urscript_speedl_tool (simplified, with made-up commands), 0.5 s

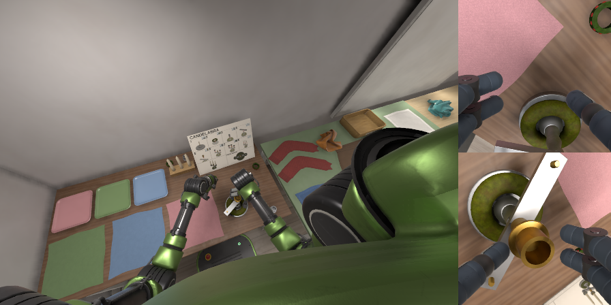R 50 889 271, -31 95 2, -94 -31 9, 44, tips 0 -31 146, 12 30 147, -12 30 146. L -105 905 311, 0 100 0, 54 0 84, 55, tips 0 37 145, 12 -36 146, -12 -35 146. Base. Head -20 58. Camera 1073, 0 85 53, 100 0 0

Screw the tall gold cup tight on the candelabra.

right: speedl(in_tool([-0.005, 0.001, 0.000, -0.01, 0.38, -1.16]), a=5)
right: rq_move(165)
right: set_thumb([0.000, 0.000, 0.000])
right: set_index([0.000, 0.000, 0.000])
right: set_middle([0.000, 0.000, 0.000])
left: speedl(in_tool([0.000, 0.000, 0.000, 0.00, 0.00, 0.00]), a=5)
left: rq_move(143)
left: set_thumb([0.000, 0.000, 0.000])
left: set_index([0.000, 0.000, 0.000])
left: set_middle([0.000, 0.000, 0.000])
set_base([0.000, 0.000, 0.000])
set_head([0.00, 0.00])
